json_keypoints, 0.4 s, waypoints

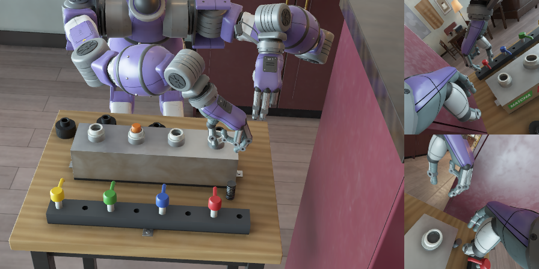R 593 174 983, -1 -1 -100, 26 97 -1, 37, tips 15 21 124, 24 73 125, 6 73 125, -10 40 66. L 490 268 1007, 0 0 -100, -99 15 0, 37, tips 15 -21 125, 24 -73 126, 6 -73 125, -10 -41 66. Base. Camera 1550 -22 1789, -77 11 -63, 10 99 5
{"right": {"points": [594.2, 175.2, 1103.0, 585.4, 147.1, 983.2, 600.3, 201.9, 982.7], "thumb": [14.7, 21.0, 124.4], "index": [23.6, 72.7, 125.3], "middle": [6.0, 73.0, 124.9], "ring": [-9.8, 40.2, 66.4]}, "left": {"points": [489.6, 267.5, 1127.3, 461.6, 271.8, 1007.3, 518.1, 263.3, 1007.4], "thumb": [15.0, -20.9, 124.7], "index": [24.1, -73.3, 125.9], "middle": [6.4, -72.8, 125.5], "ring": [-10.0, -40.6, 65.7]}, "base": [0.0, 0.0, 0.000]}

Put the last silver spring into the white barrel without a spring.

{"right": {"points": [608.5, 194.1, 1020.3, 602.1, 166.4, 900.4, 614.6, 221.6, 900.3], "thumb": [14.8, 20.8, 124.4], "index": [23.6, 72.0, 125.3], "middle": [6.0, 72.2, 124.9]}, "left": {"points": [489.7, 267.0, 1127.6, 461.7, 271.3, 1007.6, 518.2, 262.9, 1007.7], "ring": [-10.3, -40.6, 65.1]}}
